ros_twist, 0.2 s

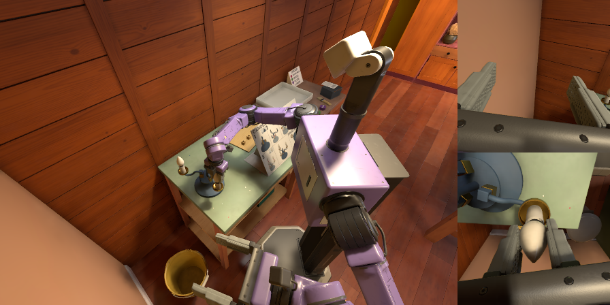R 468 -100 209, 3 -2 -100, -85 52 -4, 34. L 433 363 546, 94 -34 -7, -35 -93 -13, 94. Base. Camera 380 496 1001, 3 -69 -72, -100 -1 -4

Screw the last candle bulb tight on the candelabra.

right_twist: {linear: {x: 0.001, y: 0.000, z: -0.002}, angular: {x: 0.00, y: 0.00, z: 0.01}}
right_gripper: {position: 0.048}
left_twist: {linear: {x: 0.000, y: 0.000, z: 0.000}, angular: {x: 0.00, y: 0.00, z: 0.00}}
left_gripper: {position: 0.094}
cmd_vel: {linear: {x: 0.000, y: 0.000}, angular: {z: 0.00}}
